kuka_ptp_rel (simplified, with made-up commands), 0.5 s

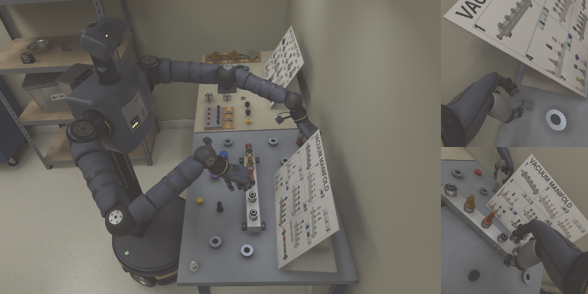R joints 68 39 -63 104 59 -73 28, 578 -108 153, 0 0 -100, 86 51 0, 32, tips 15 23 124, 24 70 125, 6 71 126, -10 41 65, -21 39 60. L joints 83 22 -89 37 99 -48 -18, 768 208 90, 0 0 -100, -88 48 0, 32, tips 15 -23 124, 24 -70 126, 6 -70 126, -10 -40 66, -21 -39 59. Torso joints 710. Base. Camera 833 -791 1062, -30 65 -69, 93 35 -7

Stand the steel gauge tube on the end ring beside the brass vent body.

R: PTP_REL {A1 0.01, A2 -0.07, A3 -0.01, A4 -0.15, A5 0.02, A6 0.02, A7 -0.08}
R: GRIP(31.9)
L: PTP_REL {A1 -1.45, A2 -0.95, A3 0.77, A4 -2.06, A5 0.17, A6 0.75, A7 -1.70}
L: GRIP(31.9)
